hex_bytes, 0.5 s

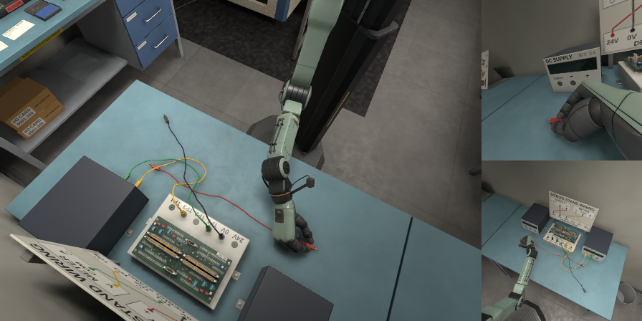R 243 802 99, 67 64 -38, -45 -6 -89, 0, tips 25 43 149, 22 69 150, 8 52 86, -13 48 75. Base. Camera 816, 4 90 44, 100 -4 0

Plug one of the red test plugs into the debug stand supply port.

8CE808758800800800FFF8008008008008008008017FD7AC8008117C5800800800
